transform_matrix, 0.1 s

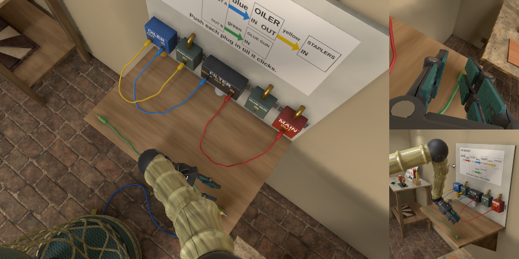R 710 -95 911, 46 -71 -54, -84 -55 0, 30. Camera 591 -126 1851, 21 24 -95, 81 -59 3
matrix: 0.296 -0.836 0.462 0.710 -0.447 -0.549 -0.706 -0.095 0.844 0.003 -0.537 0.911; gripper: 0.030

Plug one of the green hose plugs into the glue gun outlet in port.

matrix: 0.219 -0.912 0.348 0.697 -0.475 -0.411 -0.778 -0.118 0.852 0.005 -0.523 0.884
